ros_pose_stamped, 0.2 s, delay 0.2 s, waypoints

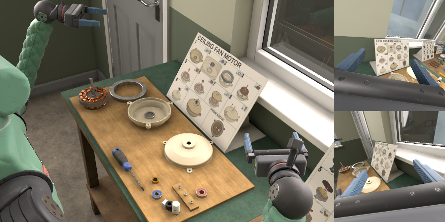R 671 -359 300, 52 85 -7, 85 -52 6, 110. L 535 449 358, 82 -57 -7, -57 -82 3, 110. Base. Camera 77 -873 936, 40 70 -60, 87 -49 0
right_pose: {position: {x: 0.6714, y: -0.3593, z: 0.2998}, orientation: {x: -0.628, y: -0.376, z: -0.605, w: 0.315}}
right_gripper: {position: 0.1100}
left_pose: {position: {x: 0.5355, y: 0.4490, z: 0.3582}, orientation: {x: 0.701, y: -0.209, z: 0.648, w: 0.211}}
left_gripper: {position: 0.1100}
base: {forward: 0.0000, left: 0.0000, turn_left: 0.000}

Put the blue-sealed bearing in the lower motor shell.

right_pose: {position: {x: 0.6741, y: -0.3612, z: 0.2972}, orientation: {x: -0.628, y: -0.376, z: -0.605, w: 0.315}}
left_pose: {position: {x: 0.5383, y: 0.4469, z: 0.3572}, orientation: {x: 0.701, y: -0.209, z: 0.648, w: 0.211}}
base: {forward: -0.0106, left: 0.0036, turn_left: 0.000}
